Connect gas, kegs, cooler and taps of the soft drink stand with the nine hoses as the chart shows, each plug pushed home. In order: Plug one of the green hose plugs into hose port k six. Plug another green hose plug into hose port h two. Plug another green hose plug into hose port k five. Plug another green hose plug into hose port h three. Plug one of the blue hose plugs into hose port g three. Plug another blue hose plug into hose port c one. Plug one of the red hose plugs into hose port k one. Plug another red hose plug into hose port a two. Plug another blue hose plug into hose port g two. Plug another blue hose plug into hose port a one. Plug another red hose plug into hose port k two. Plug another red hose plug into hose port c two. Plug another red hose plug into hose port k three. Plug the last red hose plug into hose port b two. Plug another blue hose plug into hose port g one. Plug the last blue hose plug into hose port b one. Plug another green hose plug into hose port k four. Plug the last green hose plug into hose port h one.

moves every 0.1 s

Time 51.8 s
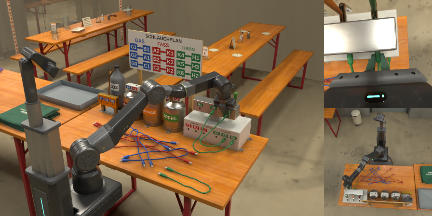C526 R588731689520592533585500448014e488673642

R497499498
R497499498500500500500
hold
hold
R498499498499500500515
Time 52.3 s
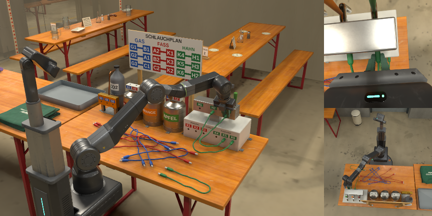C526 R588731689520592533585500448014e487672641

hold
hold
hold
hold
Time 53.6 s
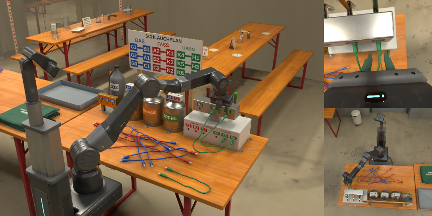C526 R581722680520592532585500448033e479660635

R454491473500507500500
R452496479500514500500
R452500484500520500500
R454502489500523500500
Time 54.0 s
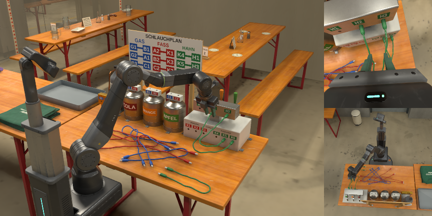C526 R564719672525592529576500435033e459642627

R458503492500524500500
R462505495500523500500
R464506497500522500500
R467506499500522500500
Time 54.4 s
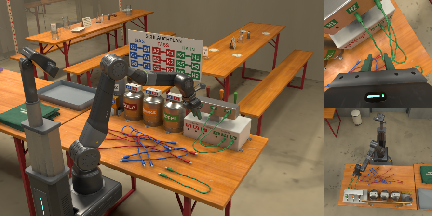C526 R545722669535592518546500411033e444635625

R469507500501521499500
R470508501501521499500
R471509502500521500500
R472511503500521500500
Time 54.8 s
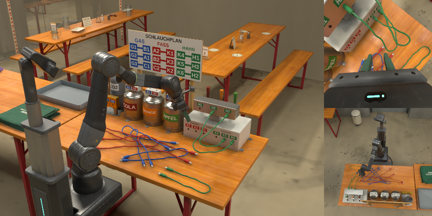C526 R532725669540591507517500401033e436632625

R472512504500521500500
R472513505500522499500
R472516506500522499500
R472520508500522500500
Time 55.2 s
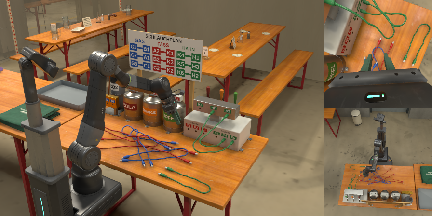C526 R521732672541591493485500401033e433632628

R474523509500523500500
R476528511500524499500
R478533512500524499500
R483537513500523500500
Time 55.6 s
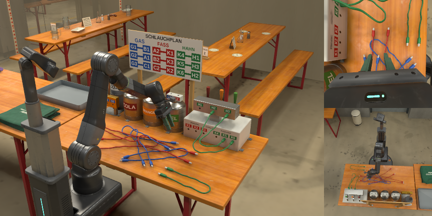C526 R511742676538590481456500410033e435636638

R488538513501521500500
R494535510500516500500
R499527507500511500500
R501515503
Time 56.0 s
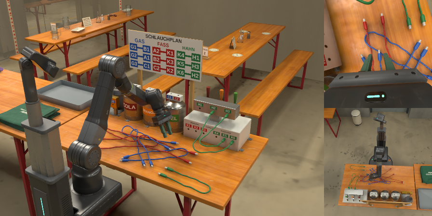C526 R508758681531590470432499427033e441644651

hold
hold
hold
R499500500
hold
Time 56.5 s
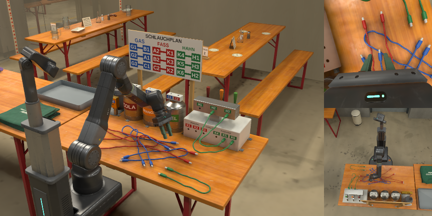C526 R508759682531590470431500427033e441644652

R499504499500500500497
R499511499
R498519499500499500500
R497524499501497500500
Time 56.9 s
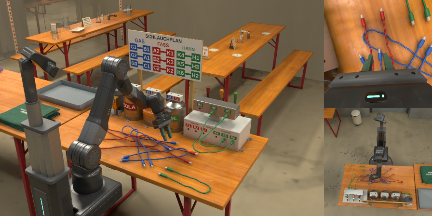C526 R507764682531590470432500427030e443646654

R497526499501497500500
R498524499
R499521499500499500500
R500516499
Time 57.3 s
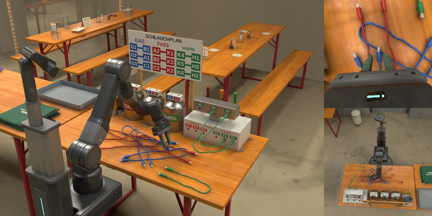C526 R507775682532591472434500425030e446651658

R500511499
R499506500
R499503500
hold
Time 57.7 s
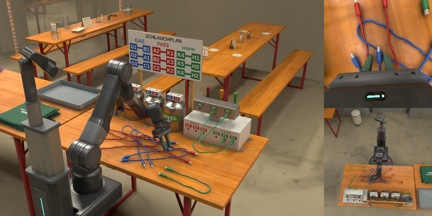C526 R507778681532590472434500425031e447652660

hold
hold
R499501499501500500469
hold
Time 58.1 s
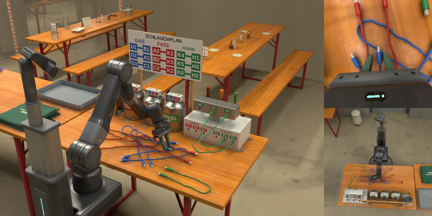C526 R507778681532591472434500425028e447652660

hold
R500501500
hold
hold
hold
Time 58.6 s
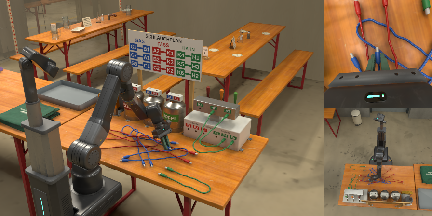C526 R507778682532591472434500425014e447652660

hold
R500499499
hold
hold
hold
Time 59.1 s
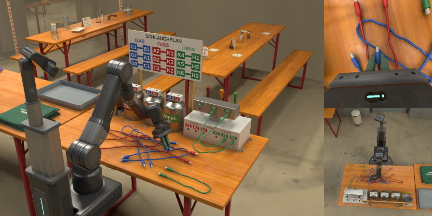C526 R507778681532591472434500425014e447652660

R500487499
R500473499500498500500
R500455499500496500500
R501443499500494500500
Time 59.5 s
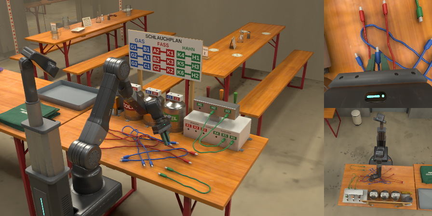C526 R507768681533591473436500423014e443647654

R503433498500490501500
R504428496499487500500
R505425495498486498500
R507425495497485495500
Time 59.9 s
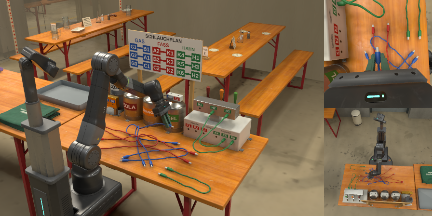C526 R509738680537590479451500413014e433635638

R508425495497484492500
R508425494496483490500
R509425494496482488500
R510426494497481486500
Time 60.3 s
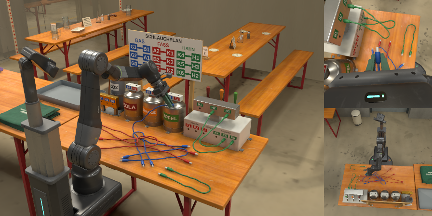C526 R512710678551584485471500404014e422629622

R510426495498481484500
R509427495499481482500
R509428496500481481500
R509427496501481481500
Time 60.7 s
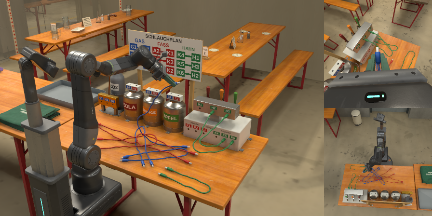C526 R517675676575567503503501400014e413626607

R508427497503481482500
R507428497504481482500
R505429497505482483500
R504430498506483485500
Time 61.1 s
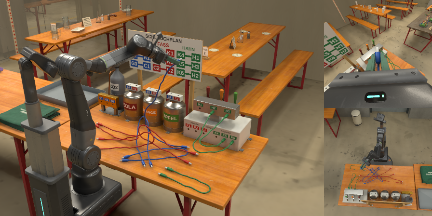C526 R520648675584548525528501404014e405626596

R503434498506483487500
R503438498505484488500
R502440498505485490500
R500442499505486492500
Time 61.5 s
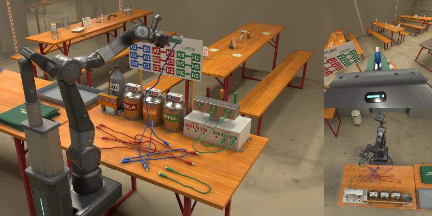C526 R521617674582527551552501415014e401626594

R499442500504486494500
R497441500503486495500
R495439501503486496500
R493439501502486498500
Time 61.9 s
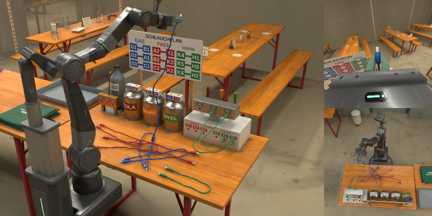C526 R520591674571518568569501427014e405625599

R491441503501487498500
R487445506501488498500
R477452512501489498500
R467463517501490499500
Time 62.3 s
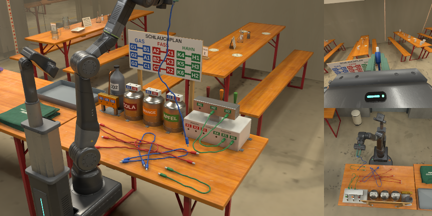C526 R515569677559516579580500441014e419626608

R458484523501492499500
R454506527501495499500
R453524527
R456535525
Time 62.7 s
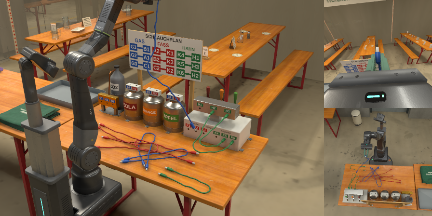C526 R499567687552515584585500447014e410625603

R459541526
R461545527
R461548527
R461549527
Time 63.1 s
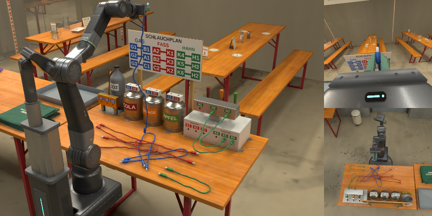C526 R480588699553514584585500447014e402626587

R462551527498499501500
R463552527497499502500
R464553527496499503500
R463555527495500504500
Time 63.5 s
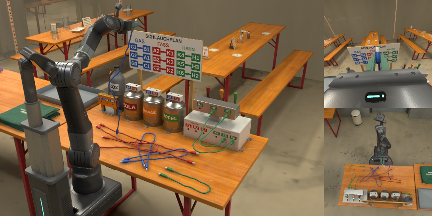C526 R465607710552518584585500447014e404627580

R464559528493500505500
R464561528491499505500
R464563528489499506500
R464564528488500507500
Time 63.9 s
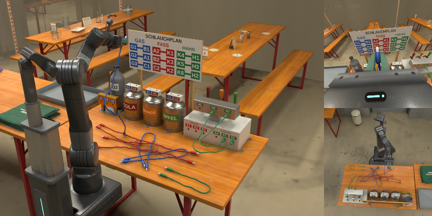C526 R448636723550532581585500448014e408626586

R465565527487500508500
R466565527487500509500
R466566526486500509500
R467567526485500509500
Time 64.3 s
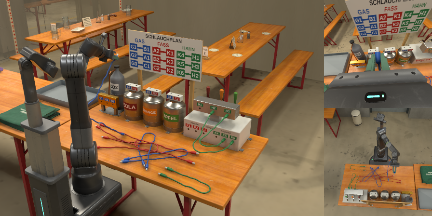C526 R433664735545553572585500447014e408625602

R468567525485499509500
R470567525486499509500
R472567524486500509500
R473568524486500509500
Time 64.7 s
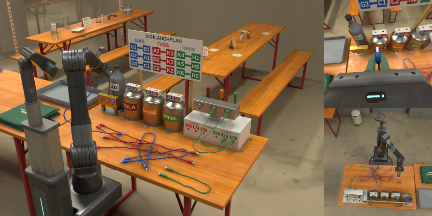C526 R420693746537572559585500447014e403628623

R474568524488500508500
R476568524489500507500
R479568525490499507500
R482569526491499506500
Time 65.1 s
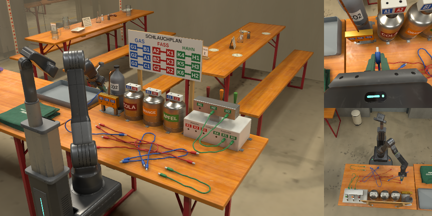C526 R409723757528585545585500447014e397636647

R488569527494500504500
R493566528496500503500
R501557531
R508546532
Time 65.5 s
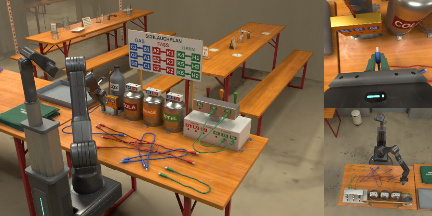C526 R406748768525589539585499447014e394651669

R512530527
R512516521
R507505511
R503501503500500500500
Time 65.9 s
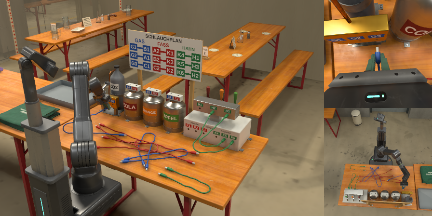C526 R410761779524589539585500447014e395660678

hold
hold
hold
hold
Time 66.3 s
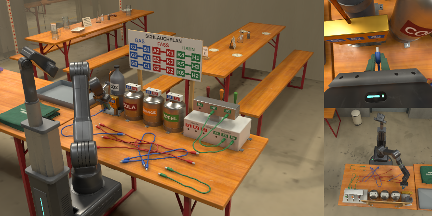C526 R410761779524589539585500447014e395660679

R501498498
hold
hold
hold
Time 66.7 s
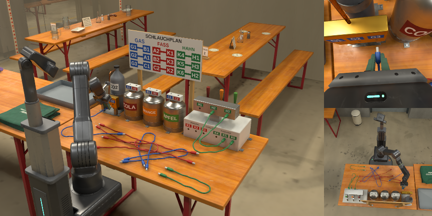C526 R411760779524589539585500447014e395660678

hold
R503498503
R505498507
R506499509
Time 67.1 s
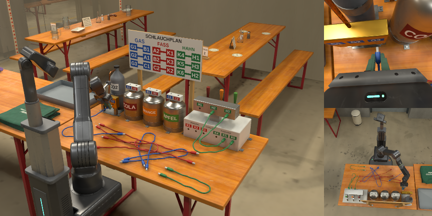C526 R412760782524589539585500447014e395661679

R505498508501500500500
R505499506
R505499505501500499500
R504499505501500499500
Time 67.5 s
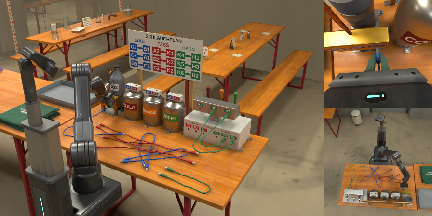C526 R414760784525588539585500447014e396663681

R504499506
R504500506501500500500
R504500505
hold
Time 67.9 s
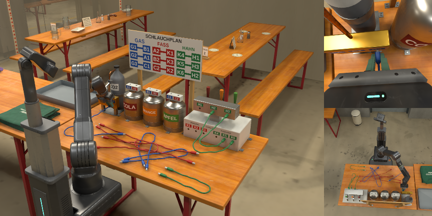C526 R415760786525588540585500447014e396664682

hold
R504500504
R505500507
R506500509502500499500
R507500510
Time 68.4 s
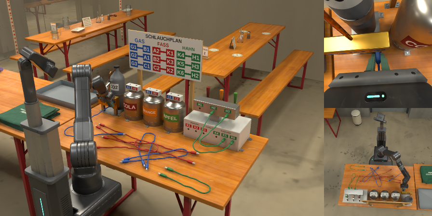C526 R415760787525588540585499447014e397665683

R506500509
R507500511
R507500511
R507500511
